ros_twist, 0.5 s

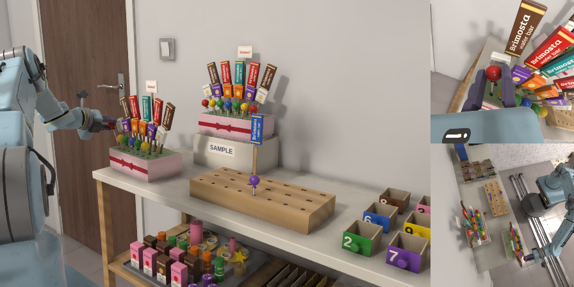R 633 556 159, 98 -2 -21, 14 -66 74, 26. Base. Camera -94 -470 391, 76 61 -25, 63 -78 1

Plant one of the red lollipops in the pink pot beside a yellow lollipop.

twist: {linear: {x: -0.003, y: -0.024, z: -0.049}, angular: {x: 0.00, y: 0.00, z: 0.00}}
gripper: {position: 0.020}
cmd_vel: {linear: {x: 0.000, y: 0.000}, angular: {z: 0.000}}
